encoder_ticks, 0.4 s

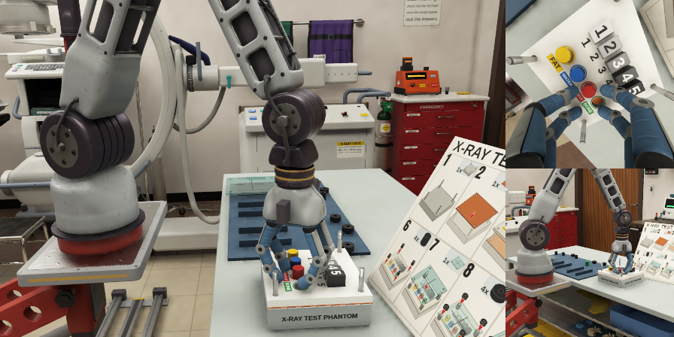R joints 28 23 130 1 27 3, 635 -188 71, 0 1 -100, 85 -52 0, 31, tips 18 -24 147, 18 23 147, -18 20 146, -18 -20 146. Torso joints 425. Base. Camera 540 -774 405, 5 96 -26, 100 -6 -3
2365,2306,3532,2060,2353,2077,31,18,-24,147,18,23,147,-18,20,146,-18,-20,146,425,0,0,2048

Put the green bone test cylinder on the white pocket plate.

2265,2246,3534,2027,2412,2206,30,18,-23,147,18,23,147,-18,22,146,-18,-21,146,425,0,0,2048
